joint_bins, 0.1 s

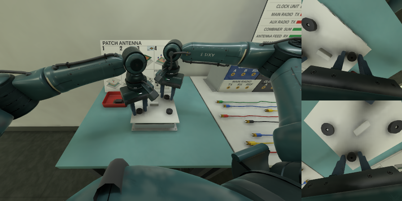R joints 106 47 -102 104 -79 88 96, 454 -206 879, 0 0 -100, 65 76 0, 38. L joints 93 5 -84 91 93 -96 -83, 400 -58 879, 0 0 -100, -19 98 0, 38. Torso joints 259. Base. Head -16 42. Camera 110 -23 1194, 71 -21 -67, -28 -96 0

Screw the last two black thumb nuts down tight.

126 128 130 128 127 129 85 88 128 128 128 128 128 128 171 89 128 128 128 128 128 128
